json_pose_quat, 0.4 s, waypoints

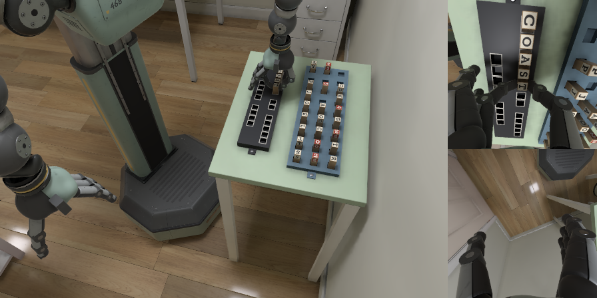R 391 -467 232, 0 0 -100, 0 100 0, 126, tips 0 -75 145, 23 74 147, 0 74 147, -23 74 147. L 424 231 38, -2 0 -100, 93 37 -2, 12, tips 0 16 144, 23 -77 145, 0 -14 146, -23 -79 145. Base. Camera 811 -484 803, -40 44 -81, 80 59 -7
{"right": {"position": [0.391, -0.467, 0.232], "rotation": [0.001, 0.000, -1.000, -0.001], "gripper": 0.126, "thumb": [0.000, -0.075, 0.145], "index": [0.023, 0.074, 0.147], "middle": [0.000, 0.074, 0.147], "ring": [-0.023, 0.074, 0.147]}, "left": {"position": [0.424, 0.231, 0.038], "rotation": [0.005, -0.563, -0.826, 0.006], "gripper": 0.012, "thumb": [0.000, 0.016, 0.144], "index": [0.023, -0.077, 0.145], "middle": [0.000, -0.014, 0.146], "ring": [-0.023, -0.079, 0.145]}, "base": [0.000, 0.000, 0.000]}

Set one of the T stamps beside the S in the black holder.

{"right": {"position": [0.391, -0.467, 0.233], "rotation": [0.001, 0.000, -1.000, 0.000]}, "left": {"position": [0.424, 0.231, 0.036], "gripper": 0.015, "thumb": [0.000, 0.017, 0.144], "index": [0.023, -0.078, 0.145], "middle": [0.000, -0.015, 0.146]}}
